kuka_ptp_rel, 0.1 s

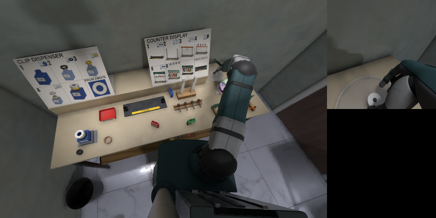R joints 20 70 62 6 33, 786 -233 40, 27 26 -93, 69 -72 0, 29, tips 15 16 124, 15 77 125, 6 44 75. Torso joints 672. Base. Head 2 62. Camera 4 176 804, 47 2 -88, 4 -100 0

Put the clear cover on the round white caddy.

PTP_REL {A1 -0.04, A2 0.78, A3 -0.45, A4 -0.34, A5 0.03}
GRIP(29.3)
